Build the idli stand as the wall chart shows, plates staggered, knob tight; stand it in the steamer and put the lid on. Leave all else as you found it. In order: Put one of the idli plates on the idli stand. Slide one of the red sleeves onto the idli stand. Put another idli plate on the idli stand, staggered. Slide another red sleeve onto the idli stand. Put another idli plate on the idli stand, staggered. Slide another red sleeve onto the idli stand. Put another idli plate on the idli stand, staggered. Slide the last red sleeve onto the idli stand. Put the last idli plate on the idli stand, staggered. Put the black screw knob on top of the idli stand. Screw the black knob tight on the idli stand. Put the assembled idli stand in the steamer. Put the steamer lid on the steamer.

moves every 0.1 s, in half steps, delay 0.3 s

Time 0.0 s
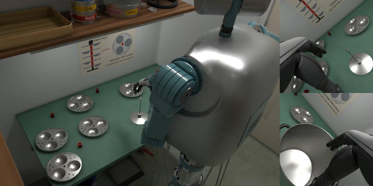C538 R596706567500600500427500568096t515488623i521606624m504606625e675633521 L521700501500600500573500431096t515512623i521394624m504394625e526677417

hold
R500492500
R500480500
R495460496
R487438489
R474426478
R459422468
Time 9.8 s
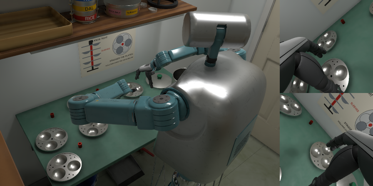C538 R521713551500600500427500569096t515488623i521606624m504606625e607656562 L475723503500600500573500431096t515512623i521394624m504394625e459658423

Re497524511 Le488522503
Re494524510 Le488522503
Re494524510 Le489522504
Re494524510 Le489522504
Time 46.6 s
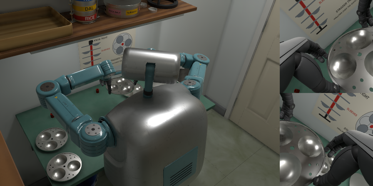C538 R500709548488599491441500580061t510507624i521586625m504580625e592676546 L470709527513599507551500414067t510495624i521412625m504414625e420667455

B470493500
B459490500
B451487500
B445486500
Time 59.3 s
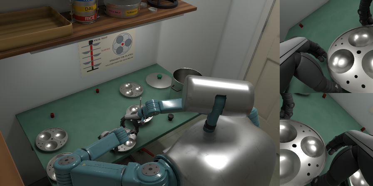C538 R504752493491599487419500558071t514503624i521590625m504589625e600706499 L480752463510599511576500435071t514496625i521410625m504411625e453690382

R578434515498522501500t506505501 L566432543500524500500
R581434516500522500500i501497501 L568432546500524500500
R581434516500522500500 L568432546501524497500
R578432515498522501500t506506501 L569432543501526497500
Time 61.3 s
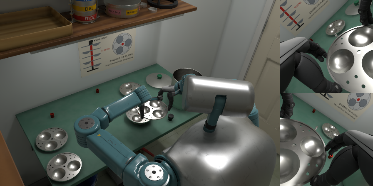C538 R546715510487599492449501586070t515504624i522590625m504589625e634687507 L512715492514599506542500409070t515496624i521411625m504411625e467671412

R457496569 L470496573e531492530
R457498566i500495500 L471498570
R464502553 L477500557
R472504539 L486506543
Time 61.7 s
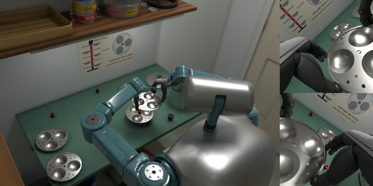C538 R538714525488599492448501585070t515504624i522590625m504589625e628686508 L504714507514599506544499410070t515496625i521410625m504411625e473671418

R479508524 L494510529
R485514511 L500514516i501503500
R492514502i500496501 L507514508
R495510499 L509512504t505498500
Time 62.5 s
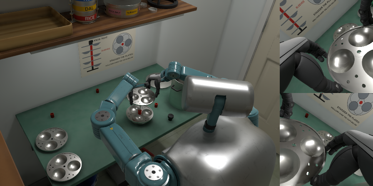C538 R532718536487599492448500585070t515504624i521589626m504589625e622688508 L499718518513599507544500410070t515496624i521411625m504411625e479673423

R494502494 L507502500
R494504494 L509506499
R494506494 L510508501
R495506496 L508508502
R495506496i501496500 L508506502
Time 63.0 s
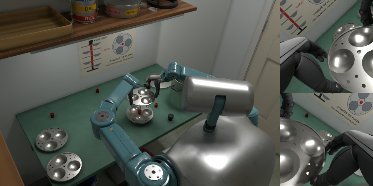C538 R532719535487599492448500585069t515505624i521589626m504589625e622688508 L499719517513599507544500410070t515496624i521411625m504411625e479674423

hold
Rt507506501 Li501503501
hold
Lt504498500
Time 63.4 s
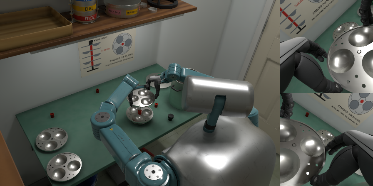C538 R532720535487599492448500585070t515504624i521589625m504589625e623689508 L499720517513599507544500410070t515496624i521411626m504411625e479674423

R494500497 L510500501
R494510497 L510510501
R494522494 L508522502
R495538496 L508538502
R495550496 L510552501i501502499
R495556496t506507500e503518494 L510558501t505497500
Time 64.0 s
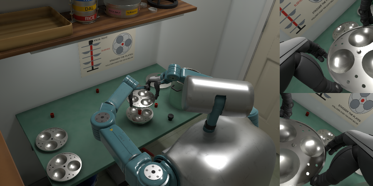C538 R532723535487599492448500585070t515504625i521589625m504589625e623690508 L499722518513599507544500410070t515496624i521411626m504411625e479676423

R494556497 L507558500
R494556497 L507556500
R494552497t506506500 L508552502e510520501
R495538496 L508540502t505498501
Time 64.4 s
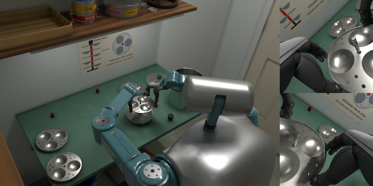C538 R532734535487599492448500585069t515505625i521589625m504589625e624694506 L499734517513599507544500410070t515496624i521411625m504411625e480682422

R495524496t506503500i500499500m500503500 L510524501t505499501i502502501m500498500
R495514496i501500500 L507514500t505501501i502500501m500497500
R499506498t506503500m500502500 L504506500
R505500501t506502500i501500500 L498500497t505501500i501500500
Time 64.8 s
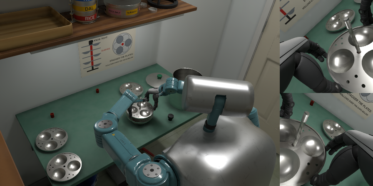C538 R532743535487599492448500585070t515504624i521589625m504590625e624698505 L499743517513599507544500410070t515496624i521410625m504411625e481686422

R512498505i500501500 L492500493t504501500i501499500
R513500506 L489500493t503501500
R511500507t501499500i499502500 L487500494t500501500i500499500
Rt496497500 Lt496501500i499499500
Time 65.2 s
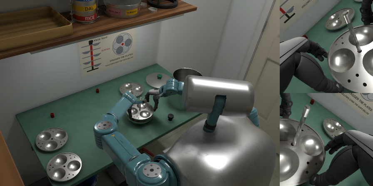C538 R533744536487599492448500585070t519505624i522590625m504592625e625698505 L498744517514599507543500410073t519497625i522410626m504408625e480686421

Rt495497500
Rt495497500
hold
R502498499t499502500i500498500m500498500 L497500499t499499500i500502500m500503500
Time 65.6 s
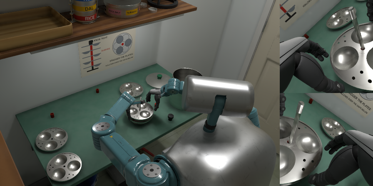C538 R535744537486599492448500585073t518503624i521592625m504592625e626698505 L496744516514599507543500410075t517498625i522409626m504408625e479686421

R511490496502496499500t500507500i500496500 L483500491502496499500t499493500i500508500m500509500
R524478493503492498500t500502500i500498500 L466500481503490498500t499490500i500511500m500512500
R542462485502486496500t500509500i500494500m500496499 L441500465504484495500t500490500i500511500m500512500
R558448480504478495500t499498500i500501500m500499500 L419502452506478494500t500491500i500511500m500512500
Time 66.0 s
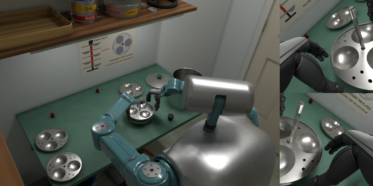C538 R536743537487599492447500585071t516504624i521590625m504590625e628697505 L495744515514599508544501410071t515497625i521411626m504411625e478687420

R565440476504474495500i500501500 L409502446508474493500t500491500i500510500m500505500e440502435
R566438474504474495500 L406502446508472493500t500491500i500506500m500505500e446500434
R561440465504474495500 L405502447508472493500t500499500m500502500e455506434
R549446453505474493500t500499500 L405504447508472493500t501487498i499511498m500508499e460506435
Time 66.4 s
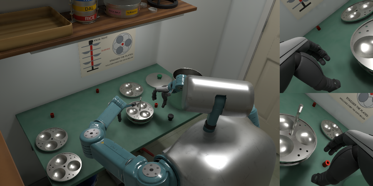C538 R547733533491599494435499576067t515507625i521588625m504589625e640691504 L479744506516598514557503418045t515485625i521425626m504425625e466688409

R529456435505474493500 L405502447508472493500t500497500i500501500m500502500e466502437
R511466420503474494500 L405504444508472493500t501488498i500507499m500503500e470502439
R502474411503474494500 L406502446508474493500t500502501i500495501m500498501
R499478415504476495500 L406502446508474493500t500503500
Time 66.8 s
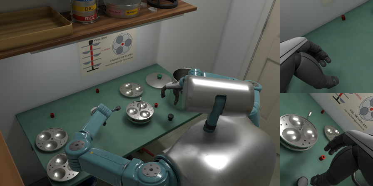C538 R558721523496600497422499562069t515504624i521589625m504589625e651683501 L458744495517596524574504432028t516475624i521433625m504431625e458689395

R499482434502482496500 L406504446508472493500
R498488457501488497500 L406502446509472495500
R500494479 L405504447508472493500e488496456
L405502447508472493500e490492462
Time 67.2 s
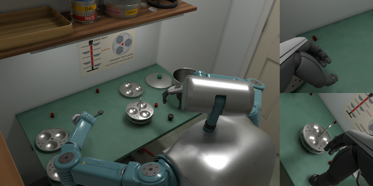C538 R558716505500600500413500548069t515504624i521589625m504589625e652681502 L438745483516593533586503449033t515477624i521429626m504429626e453690382

R500500500 L407502447508474493500e493496467
L414502450507474496500e496498472
L433502460505480497500
L457502474503486498500
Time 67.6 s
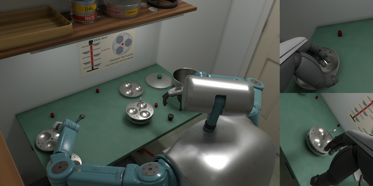C538 R558716503500600500411500546069t515504624i521589625m504589625e651681502 L417745472513590542595501468034t515478624i521429626m504429626e451689374

L479502487
L494500497502498499500
hold
L500500500
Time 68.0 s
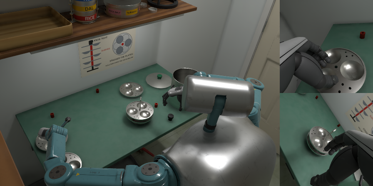C538 R558716503500600500411500546069t515504624i521589625m504589625e651681502 L407746466510588545598500478034t515478624i521429626m504429626e450689371

B501500500
B508498500
B520494500
B534489500
B545485500
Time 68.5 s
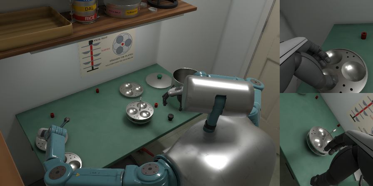C538 R558715503500600500411500546069t515504624i521589625m504589625e650681503 L406745466510588546598500478034t515478624i521429626m504429626e450689372

B552483499
B554483499
B553483500
B548485500
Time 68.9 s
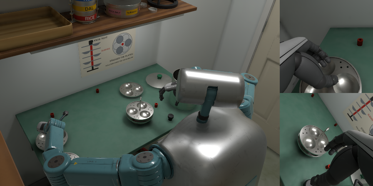C538 R552716519500600500411500546069t515504624i521589625m504589625e644681521 L401745482511588546598500478034t515478624i521429626m504429626e443689390

B539487500
B527491500
B514496500
hold
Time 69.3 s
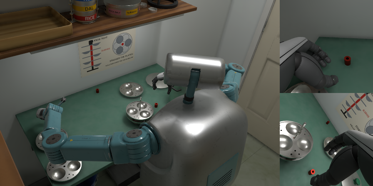C538 R544716542500600500411500546069t515504624i521589625m504589625e636681542 L392746505511588546598500478034t515478624i521429626m504429626e435689412

hold
hold
hold
hold
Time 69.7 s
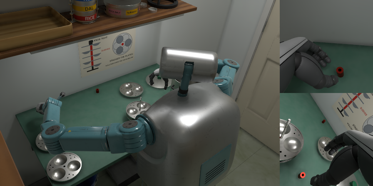C538 R542715547500600500411500546069t515504624i521589625m504589625e635681546 L390745510511588546598500478034t515478624i521429626m504429626e434689415

hold
L500500500
L500508507
L497516515
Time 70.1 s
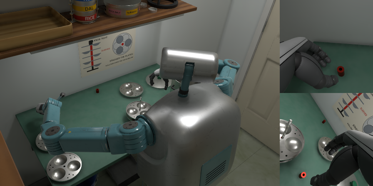C538 R542716547500600500411500546069t515504624i521589625m504589625e635681546 L391745510511588546598500478034t515478624i521429626m504429626e434689415

L497528523
L498534529
L503534529
L504530523
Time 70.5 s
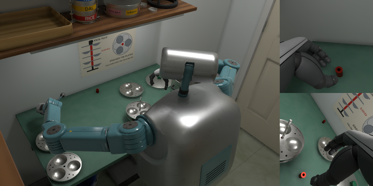C538 R542716547500600500411500546069t515504624i521589625m504589625e635681546 L390749513511588546598500478034t515478624i521429626m504429626e435691419

L503520512
L501510506
hold
hold
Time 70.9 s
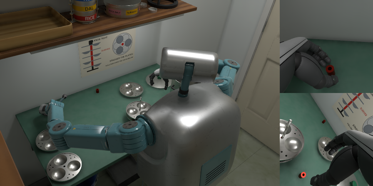C538 R542716547500600500411500546069t515504624i521589625m504589625e635681546 L391755518511588546598499478034t515478624i521429626m504429626e438694425

hold
Lt500494500i500506500m500506500
Lt500489500
Lt500495500i500506500m500506500
Lt500496500i500506500m500506500
Lt500501500i500502500m500501500
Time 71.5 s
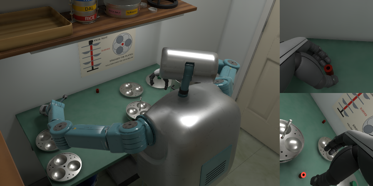C538 R542716547500600500411500546069t515504624i521589625m504589625e635681546 L391755518511588546598500478029t515476624i521431626m504431626e438695426

Lt500490497i500507497m500504498
Lt500499500i500502500m500502500
Lt500495499i500505499m500503499
Lt501484494i499512496m500507497
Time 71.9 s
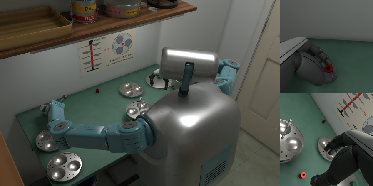C538 R542716547500600500411500546069t515504624i521589625m504589625e635681546 L391755518511588546598500478019t515470624i521437626m504437626e438695426

Lt503470487i499520491m500511495
Lt503473488i499517493
Lt502478492i500514495m501509497
Lt501486496i500509497m501507498
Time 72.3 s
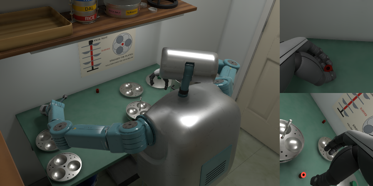C538 R542716547500600500411500546069t515504624i521589625m504589625e635681546 L391755518511588546598500478011t516466623i521442624m504439625e438695426

Lt500489497i499508498m501506498
Lt499492497i499505498m500504498
L500498500t499497499i499502499m500503499
R498500501 L500490500t499499499i500501499m500502499
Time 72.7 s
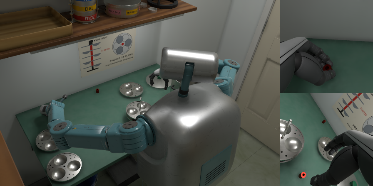C538 R542716547500600500411500546069t515504624i521589625m504589625e635681546 L391755518511588546598500478010t516465623i522442625m504439625e438694426

R497500502 L510478501500502500500t499499500
R497500502 L528466500500504500500t499495499i500502500m501503499
L553460500500508500500t500491498i500504499m501504499
L575462498500512500500t500489497i500505499
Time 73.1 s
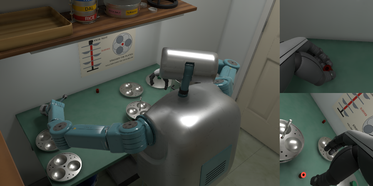C538 R542716547500600500411500546069t515504624i521589625m504589625e635681546 L391754518511588546598500478012t516467623i521441624m504439625e437694425

L591464498500516500500t500489497i499506498m500506498e489484465
L598466499500516500500t500490497e490484471
L598466499500516500500t500491498e492488479
L600470498499516498500t500493498i500505499m500505498e495490484
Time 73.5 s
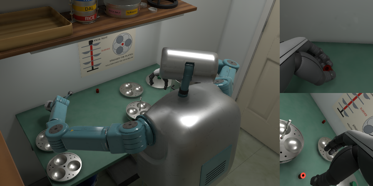C538 R542716547500600500411500546069t515504624i521589625m504589625e634681546 L404746518514588545596500471011t516466624i521442625m504438625e435691417

L598466499499516498500t500495498i500503499
L601466499499516498500t499496499i500501500m500503499
L599468500500516500500t499498499
R498500501 L599468500500518500500t499498500i501500500m501502499
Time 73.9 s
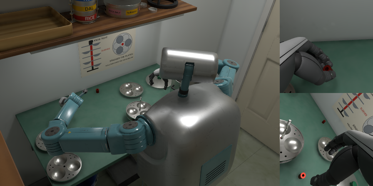C538 R542715547500600500411500546069t515504624i521589625m504589625e634681546 L426739517518588543592500460011t516467624i521442625m504439625e434688414

L599466500499518498500t499499500e499492514
L601466499499516498500i500499500e501488525
L600466498499516498500t499499500i499500500m500501500
L598466499500516500500
